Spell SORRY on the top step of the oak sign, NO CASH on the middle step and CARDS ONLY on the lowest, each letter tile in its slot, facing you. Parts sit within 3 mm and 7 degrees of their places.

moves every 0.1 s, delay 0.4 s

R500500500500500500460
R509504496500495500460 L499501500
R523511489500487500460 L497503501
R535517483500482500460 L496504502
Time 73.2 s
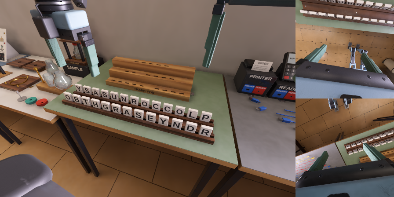C538 R537521297500600500411500546110e585491242 L454538332500600500589500454110e387494294 E526539

R541519480500481500460 L495505502
R543521479500481500464e540519475 L494506502
R544521478500481500500e538520472 L493506502
R544521478499481500500e535523472 L493506502
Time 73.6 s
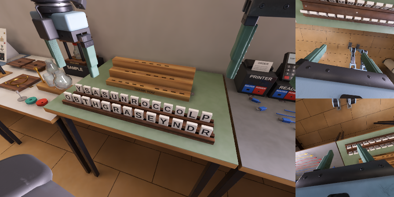C538 R546526293500600500405500531060e595495239 L453539333500600500589500454110e387495294 E526539

R544521479499481500500e532525471 L494506502
R544521479500481500500e529525469 L494506503
R544521478500481500500e526525467 L494506503
R544521478500481500500e522524466 L494506502
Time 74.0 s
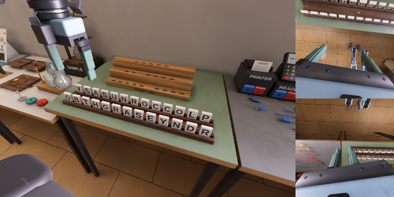C538 R565535283500600500400500502024e612505227 L450542334500600500589500454110e384498295 E526539

R544521479500480499500 L493506502
R539518481500480499500 L494505502
R530514485499481500500 L496504502
R518509491499486500500 L497502501
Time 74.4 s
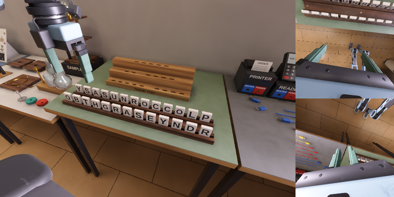C538 R584544273499600501404500473024e623516212 L447544335500600500589500454110e382500295 E526539

R507503497
R501500500
hold
hold
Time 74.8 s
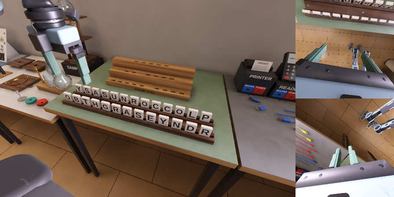C538 R597551266499600500414500449024e628523201 L445546336500600500589500454110e381502295 E526539

E491501
E467505
E434510
E402514
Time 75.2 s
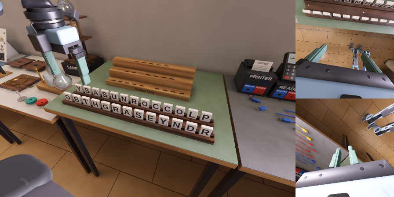C538 R598551266500600500415500448024e628524201 L445546336500600500589500454110e381502294 E526539

E379517
E370518
E378518
E400515
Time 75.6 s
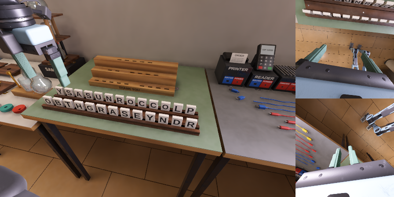C540 R587550288500600500429500430024e631523232 L422545321500600500597500475110e369501267 E513541

E434510
hold
hold
hold
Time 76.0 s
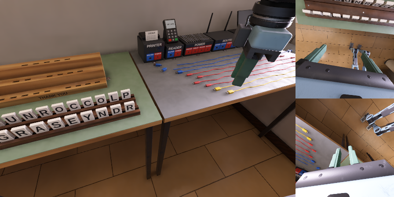C545 R545548327500600500474500403024e612521300 L387543272500600500596500527110e368500198 E483545

hold
hold
hold
hold
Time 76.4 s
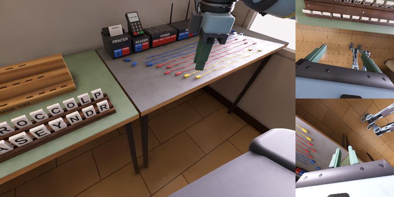C546 R534548332500600500486500401024e603521314 L383543259500600500592500539110e373499183 E476546

B500501500
B501503500
B502506501
B503508502
L499501500 B505511502
B506514502
B506517502
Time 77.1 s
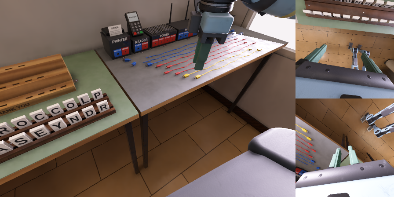C546 R534548332500600500486500401024e603521314 L383543259500600500592500539110e373499183 E476546

B507519503
B508521503
B509523503
B510525504
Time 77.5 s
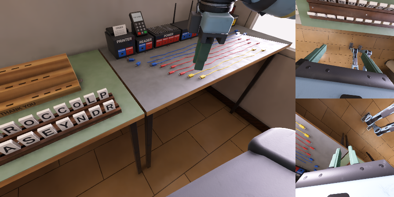C546 R534548332500600500486500401024e603521313 L383543259500600500592500539110e373499183 E476546

B510528504
B511530504
B512531505
B512533505
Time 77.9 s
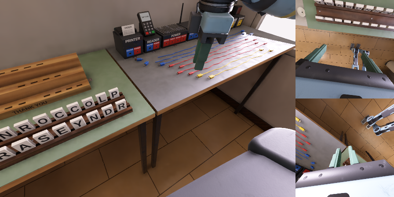C546 R534548332500600500486500401024e603521314 L383543259500600500592500539110e373499183 E476546

B513534505
B513535505
B514537506
B514538506
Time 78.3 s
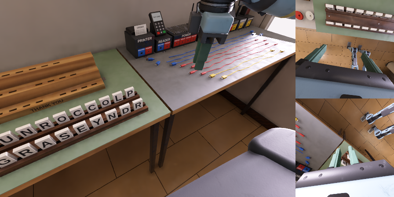C546 R534548332500600500486500401024e603521313 L383543259500600500592500539110e373499183 E476546

B515538506
B515539505
B515539505
B514540506
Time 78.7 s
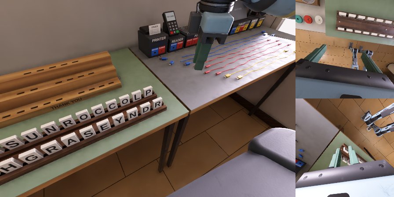C546 R534548332500600500486500401024e603521314 L383543259500600500592500539110e373499183 E476546

B515540506
B515539506
B515539506
B514538506
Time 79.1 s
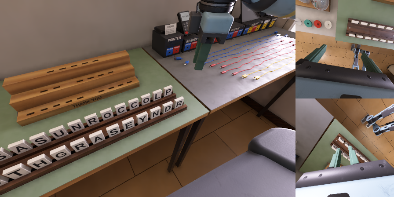C546 R534548332500600500486500401024e603521313 L383543259500600500592500539110e373499183 E476546

B514538506
B514537505
B513536505
B513534505
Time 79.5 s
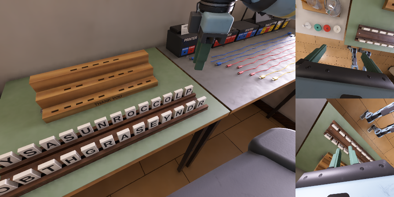C546 R534548332500600500486500401024e603521313 L383543259500600500592500539110e373499183 E476546

B513532505
B512531505
B511530504
B510528504
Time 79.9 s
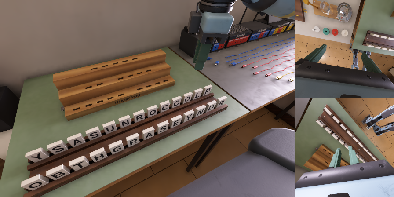C546 R534548332500600500486500401024e603521314 L383543259500600500592500539110e374499183 E476546

B509526504
B509523504
B508521503
B507519503
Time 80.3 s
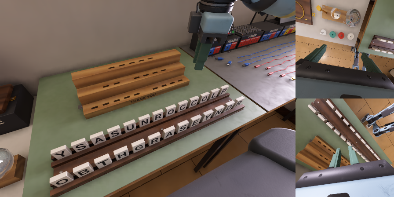C546 R534548332500600500486500401024e603521314 L383543259500600500592500539110e374499183 E476546

B506517502
B506514502
B505511502
B503508501
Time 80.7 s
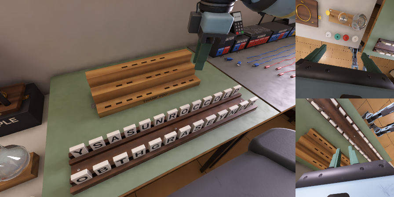C546 R534548332500600500486500401024e603521313 L383543259500600500592500539110e373499183 E476546

B502506501
hold
hold
hold
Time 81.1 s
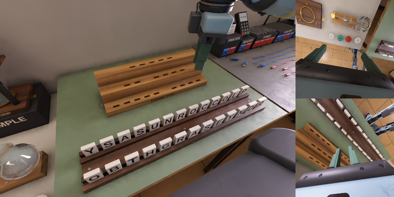C546 R534548332500600500485500401024e603521313 L383543259500600500592500539110e374499183 E476546

R486504493500496500500
R470508485500491500500
R459511480500490500500
R455513478500490500500e464495514
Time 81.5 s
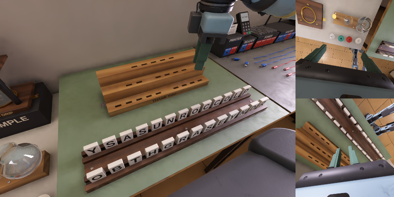C546 R534548332500600500486500401024e603521314 L383543259500600500592500539110e373499183 E476546

R453514477500490500500e461494513
R454515476500490501500e458498512
R454516477500489501500e458499510
R454517477500489501500
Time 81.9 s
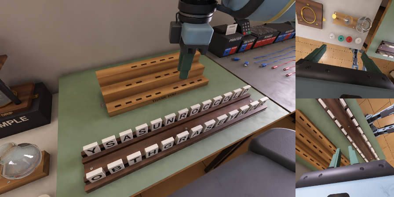C546 R517553324501600500500500400024e591520319 L383543259500600500592500539110e373499183 E476546

R455519477500490500500
R456521478500490500500
R457523479500490501500
R459526480500490501500e458509499
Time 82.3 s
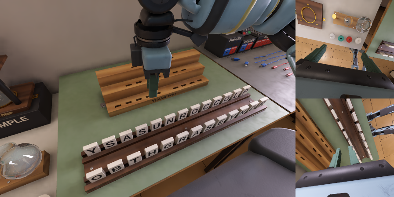C546 R497560314500600500516500401024e572519324 L383543259500600500592500539110e373499183 E476546

R466527483500490501500e464511498
R475527487500491500500e473512498
R485524493500494500500
R493518497
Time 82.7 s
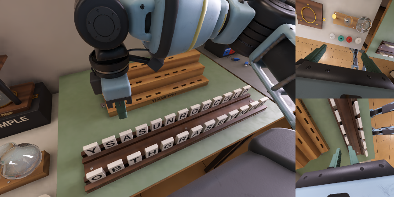C546 R478570305500600500531500405024e551523325 L383543259500600500592500539110e373499183 E476546

R498509499
hold
hold
R500508497
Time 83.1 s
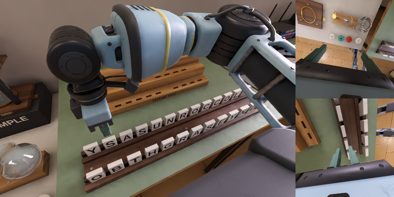C546 R470580302501600500539500408024e543527325 L383543259500600500592500539110e373499183 E476546

R500516494
R500519495
R500519498500501501500
R500519499
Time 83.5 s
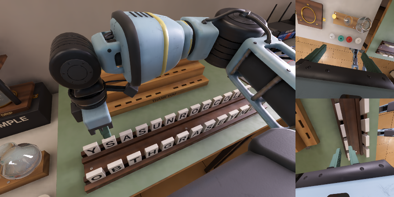C546 R470582301500600500539500408024e543529325 L383543259500600500592500539110e373499183 E476546

R501518500
R500515500
R500510500500500500476e500501500
R500505500e500499500
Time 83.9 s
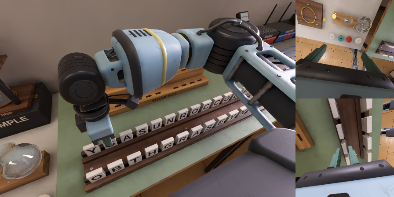C546 R470590300499600500538500408024e543533325 L383543259500600500592500539110e373499183 E476546

hold
R500501500
hold
hold
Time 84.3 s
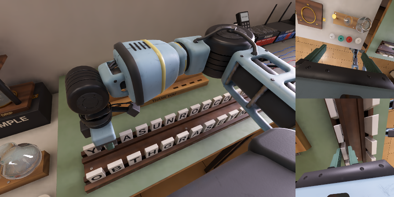C546 R470595300499600500538501408012e542535326 L383543259500600500592500539110e373499183 E476546

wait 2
R500484500
R500467502
R502457511
R505457521
R507464534e516482501
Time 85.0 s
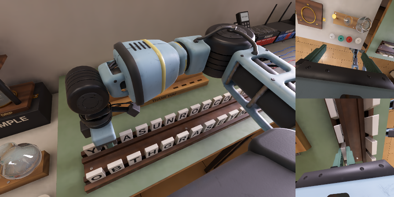C546 R470595300500600500538500408011e543534325 L383543259500600500592500539110e373499183 E476546

R509473544e519487501
R510479549e516493501
R510482551501500500500e514496501
R510484552e511495500
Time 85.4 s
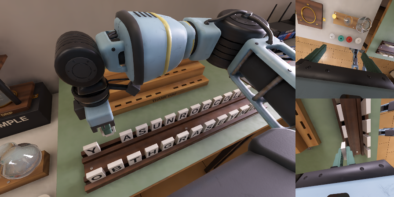C546 R471576306499600500538500408011e547526325 L383543259500600500592500539110e373499183 E476546

R511485552
R512488553
R511490553
R510492553
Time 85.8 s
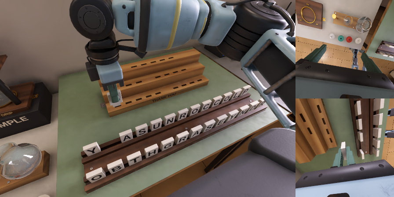C546 R476567328499600500538500408011e553523325 L383543259500600500592500539110e373499183 E476546

R510495552
R509498547
R508502540
R505505528
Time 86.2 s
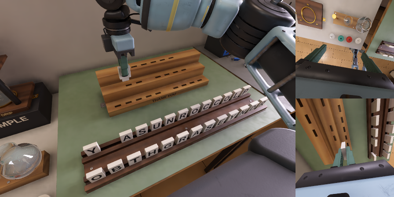C546 R481562351499600500538500408011e552523325 L383543259500600500592500539110e373499183 E476546

R503508517
R500506507
R500503502
Re500496499
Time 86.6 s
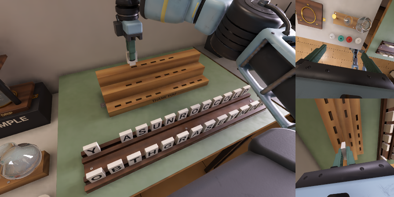C546 R486562370499600499538500408011e546524325 L383543259500600500592500539110e373499183 E476546

R500500500
hold
hold
R499503499
